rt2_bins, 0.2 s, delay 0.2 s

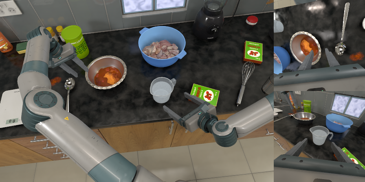R 490 235 103, 62 62 -49, 71 -71 0, 107. L 567 717 123, 14 -28 -95, -43 85 -31, 52. Camera 75 275 858, 50 16 -85, 21 -98 -7

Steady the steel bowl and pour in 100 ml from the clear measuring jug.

0 144 143 113 128 128 128 42 130 124 116 128 128 128 158
